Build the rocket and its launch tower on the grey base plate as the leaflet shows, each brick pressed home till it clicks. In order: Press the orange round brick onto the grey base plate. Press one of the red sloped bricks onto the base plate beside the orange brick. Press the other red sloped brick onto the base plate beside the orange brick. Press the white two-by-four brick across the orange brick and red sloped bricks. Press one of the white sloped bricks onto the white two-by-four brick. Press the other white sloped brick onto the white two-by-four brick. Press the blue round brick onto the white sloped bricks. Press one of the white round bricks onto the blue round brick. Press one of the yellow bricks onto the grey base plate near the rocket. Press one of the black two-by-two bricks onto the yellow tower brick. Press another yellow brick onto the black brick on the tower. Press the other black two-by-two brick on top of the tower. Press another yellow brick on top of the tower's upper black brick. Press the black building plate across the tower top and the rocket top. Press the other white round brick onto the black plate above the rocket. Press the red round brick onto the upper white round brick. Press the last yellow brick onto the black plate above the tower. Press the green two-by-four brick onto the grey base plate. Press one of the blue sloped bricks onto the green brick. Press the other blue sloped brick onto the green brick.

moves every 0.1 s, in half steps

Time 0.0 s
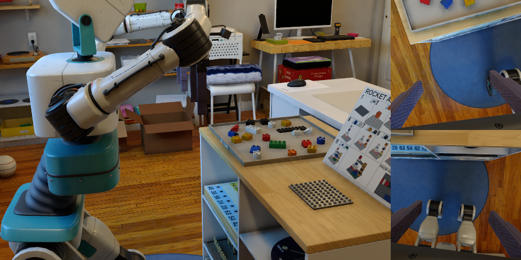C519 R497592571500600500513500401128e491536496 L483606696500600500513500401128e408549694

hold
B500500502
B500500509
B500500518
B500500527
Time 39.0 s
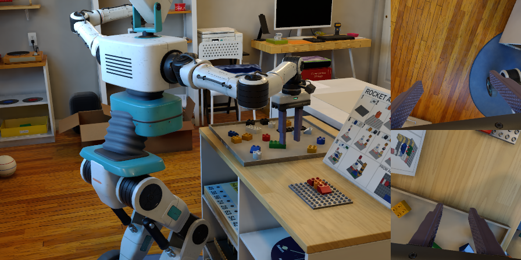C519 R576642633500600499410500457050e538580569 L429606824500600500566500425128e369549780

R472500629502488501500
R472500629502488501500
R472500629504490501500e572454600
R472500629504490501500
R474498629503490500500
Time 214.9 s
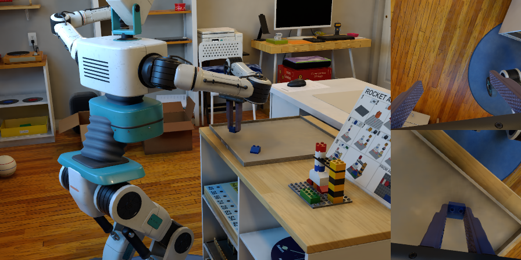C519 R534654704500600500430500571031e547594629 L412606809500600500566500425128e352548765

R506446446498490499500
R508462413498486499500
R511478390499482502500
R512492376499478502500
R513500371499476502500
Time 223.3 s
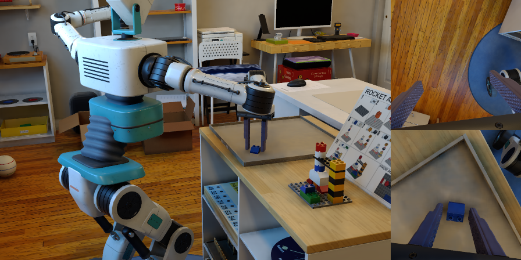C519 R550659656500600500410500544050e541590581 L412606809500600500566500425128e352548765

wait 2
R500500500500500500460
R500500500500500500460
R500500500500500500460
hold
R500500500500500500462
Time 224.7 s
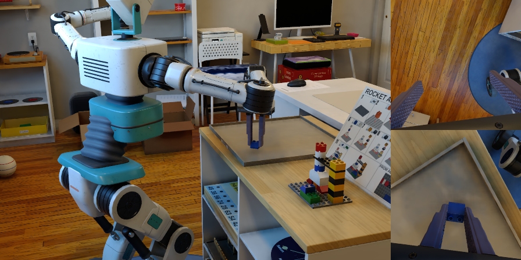C519 R550652655501600500410501544031e541588580 L412606809500600500566500425128e352548765

R501444446502490501500
R500458412499486502500
R501474387499482502500
R502488376499478502500
R503494371500476500500e402438410
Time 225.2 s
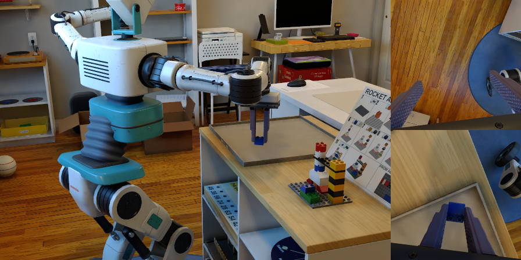C519 R550642634500600500405500532031e527575559 L412606809500600500566500425128e352548765

R503496371500476500500e394444421
R506496371500474500500
R512496369499472502500
R521496370499472502500
R529496373500472500500e437484480
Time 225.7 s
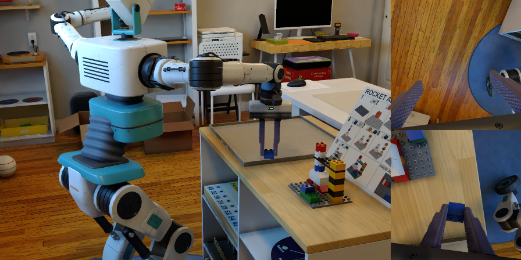C519 R554641595500600501400500506031e500561544 L412606809500600500566500425128e352548765

R541496378498474499500
R552498383498474499500
R565498391498476499500
R577500400498478499500
R572510416498480499500e544522511
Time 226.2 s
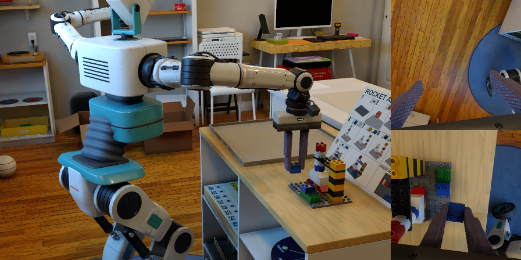C519 R569640564500600502401500483031e498561543 L412606809500600500566500425128e352548765

R558520434497484498500e540524510
R538526456497490498500
R521526479
R509518494498498499500
hold
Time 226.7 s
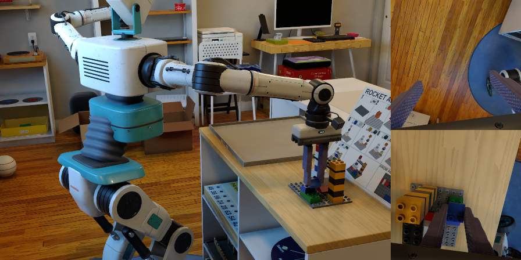C519 R578646554500600501403501475031e504565545 L412606809500600500566500425128e352548765

R500500503
hold
R500502500
R500514500
R501526498500498500500
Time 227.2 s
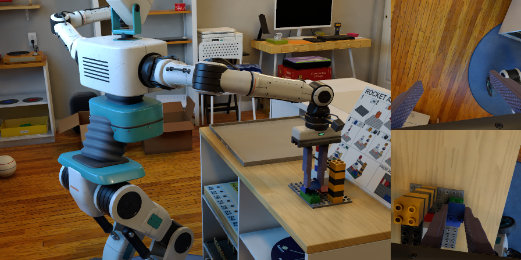C519 R578647554500600501403501475031e505565545 L412606809500600500566500425128e352548765

R500528500
R499524502
R500516503
R500510503
R500508503
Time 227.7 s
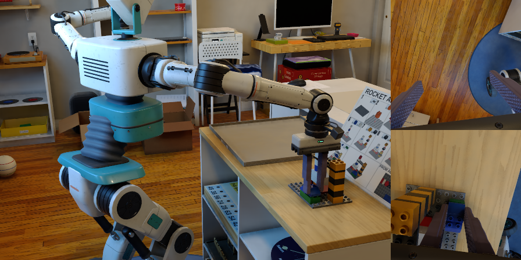C519 R578653554501600501403501475031e506566545 L412606809500600500566500425128e352548765

R500508500
R500512500
R500518500
R500520500
R500522500
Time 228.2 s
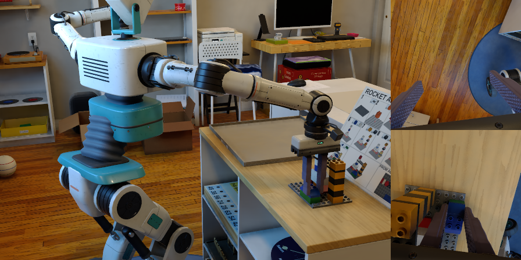C519 R578654554501600501403501475031e506566545 L411606810500600500566500425128e352548765

hold
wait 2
R500512500
R498504499502500501519
R498502499
hold
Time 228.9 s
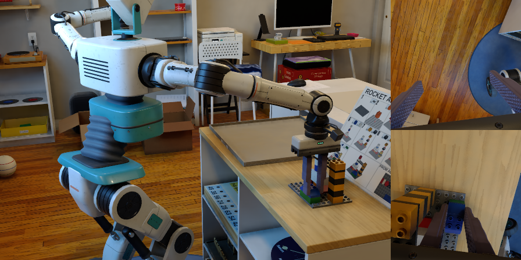C519 R578654554501600501403501475033e506566545 L412606809500600500566500425128e352548765

hold
R500496500
R502484501
R500470500
R497448500
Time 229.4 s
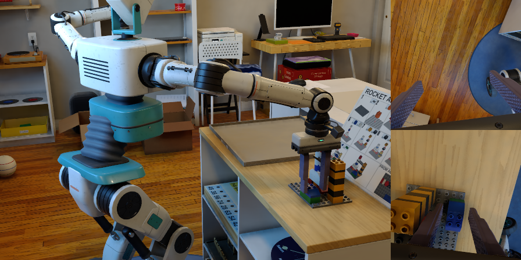C519 R578652554500600501403501475050e505565545 L412606809500600500566500425128e352548765

R492428504e480494493
R479408514e474490491
R466396522e466484489
R455394529
R449396534
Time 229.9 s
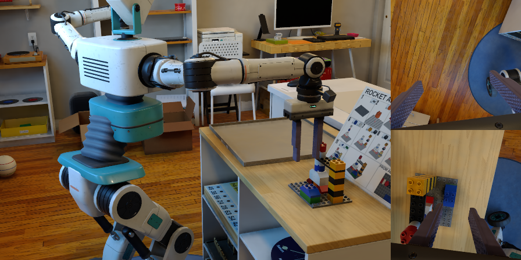C519 R573629557501600501403501475050e497561542 L412606809500600500566500425128e352548765

R445398536
R444404533e467464500
R451418531e467444507
R458436528e467436513
R469464521e474454511
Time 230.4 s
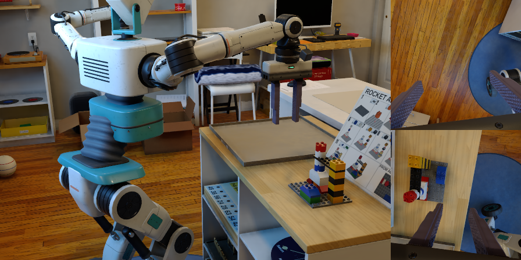C519 R559603566501600501403501475050e487550543 L412606809500600500566500425128e352548765

R479490514e482474507
hold
hold
R500502500
hold
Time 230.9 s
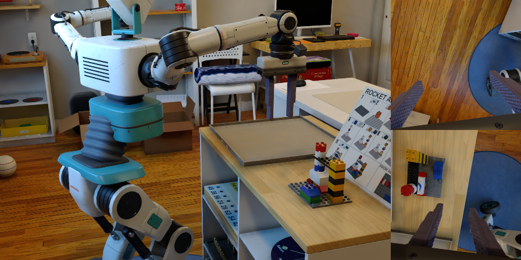C519 R555601569500600501403500475050e485546544 L412606809500600500566500425128e352548765

hold
hold
hold
hold
hold
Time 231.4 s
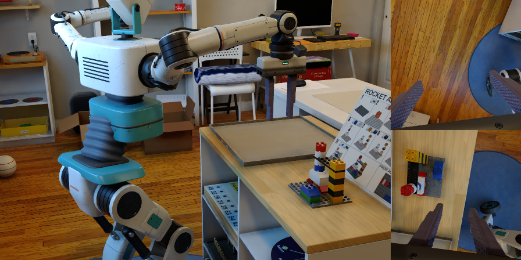C519 R555601569500600501403501475050e485546544 L412606809500600500566500425128e352548765

hold
hold
hold
hold
hold
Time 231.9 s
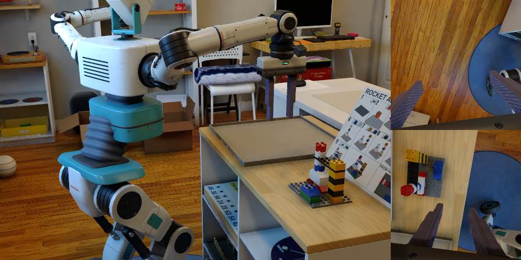C519 R555601569500600501403501475050e485546544 L412606809500600500566500425128e352548765

done
